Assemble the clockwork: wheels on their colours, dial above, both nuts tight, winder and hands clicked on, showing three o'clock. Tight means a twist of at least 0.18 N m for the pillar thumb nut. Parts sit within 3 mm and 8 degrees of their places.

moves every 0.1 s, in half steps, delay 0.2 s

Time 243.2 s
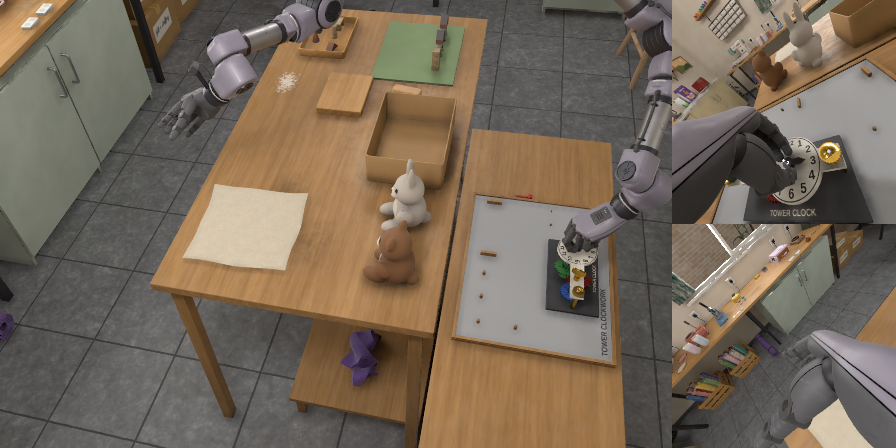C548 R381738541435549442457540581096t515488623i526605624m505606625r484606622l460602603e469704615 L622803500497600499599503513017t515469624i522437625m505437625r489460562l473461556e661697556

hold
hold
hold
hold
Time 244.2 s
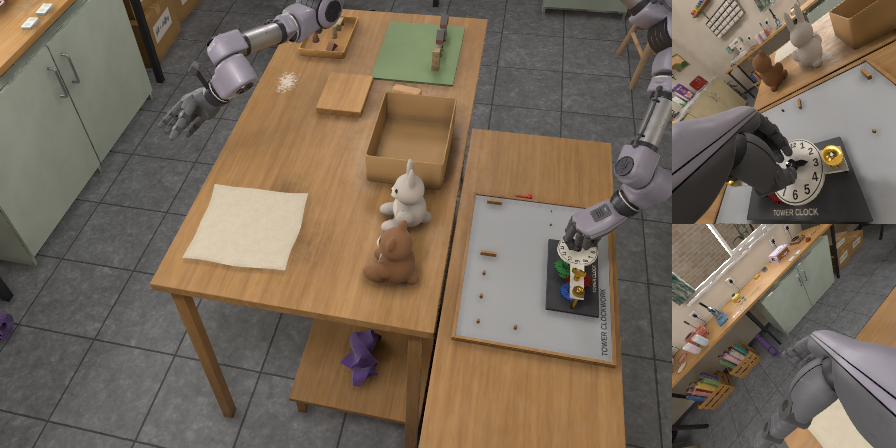C548 R381738541435549442457540581096t515488623i526605624m505606625r484606622l460602603e469704615 L622801500499600500599501513012t515467624i522439625m505440625r489460566l473462560e662695555

Lt500498501i500504500m500505500
Lt500497501i500505500m500505500
Lt500496500i500505500m500504500
Lt500495500i500505500m500503500
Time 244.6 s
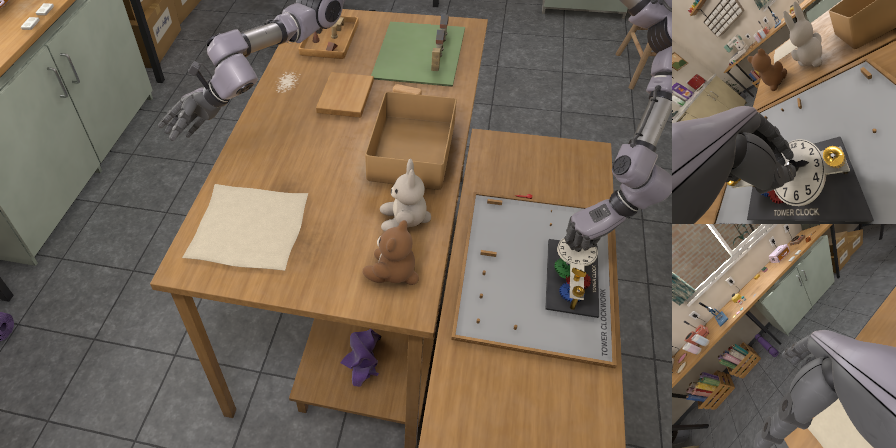C548 R381738541435549442457540581096t515488623i526605624m505606625r484606622l460602603e469704615 L622800500500600500599500513004t515464624i521444625m505446625r489460566l473462560e662695555

Lt500495500
Lt500497499i500502499m500502499
Lt501494498i500503499m500503499r500499498l500500498
Lt501497498i500501499m500502499r500500497
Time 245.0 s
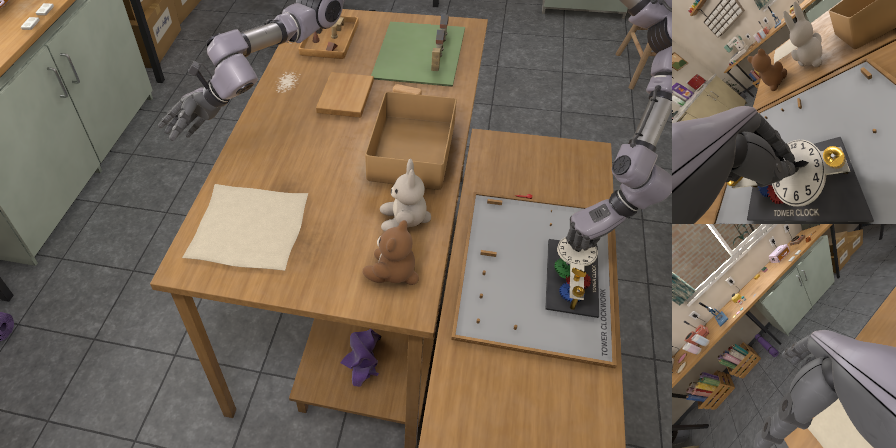C548 R381738541435549442457540581096t515488623i526605624m505606625r484606622l460602603e469704615 L622800500500600500599500513000t515460625i521449625m505450625r489460565l473462559e662695555

Lt500496499i500502500m500502500r500500497l500500497
L498502499t500496499r500500497
L498506499m500502499r500499498l500499498
L498510499
L500514497t500495498m500502499r500499499l500499499
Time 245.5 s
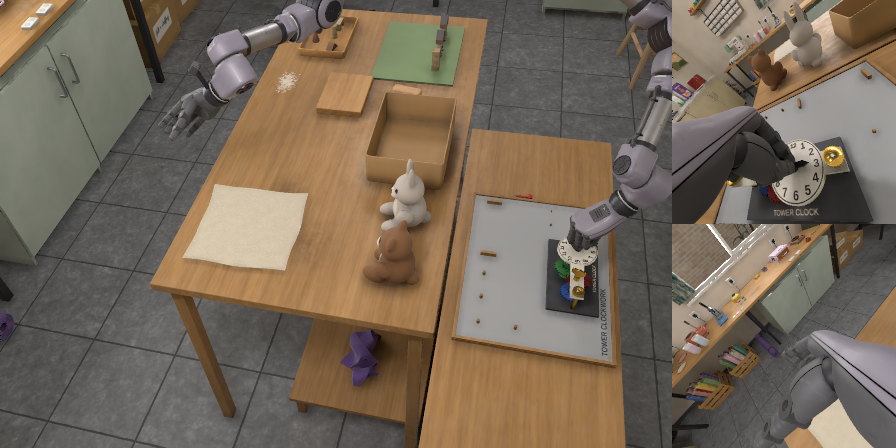C548 R381738541435549442457540581096t515488623i526605624m505606625r484606622l460602603e469704615 L622801500500600500599500513000t515459624i521450625m505451625r489460562l473462556e662695555

L500514497t501493498i500502499m500502499l500500499
L501518498r500499498l500500498
L501524498t501491497i500501499r500499498
L503526500t501489496m500502499r500499497l500499498
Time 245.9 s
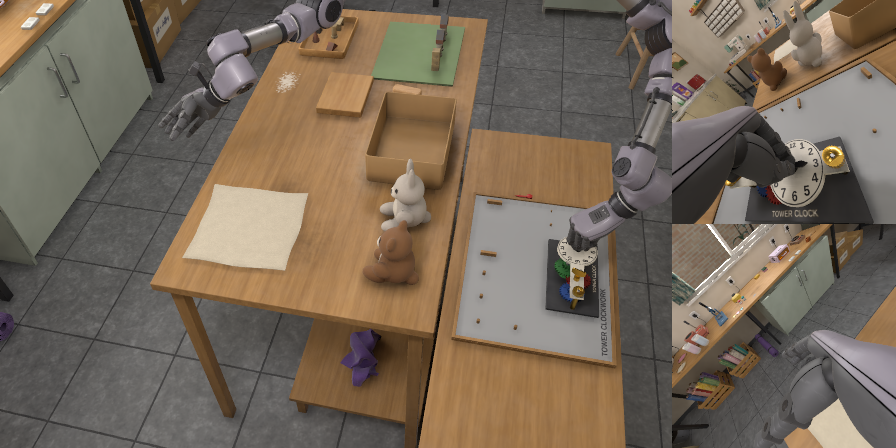C548 R381738541435549442457540581096t515488623i526605624m505606625r484606622l460602603e469704615 L622802500499600501599501513000t515461625i520452625m505453624r488459560l473461555e661697556

L503530500l500499498
L504536501t501489497i500501500
L499500502500500500500r500500499l500499499
L496502502
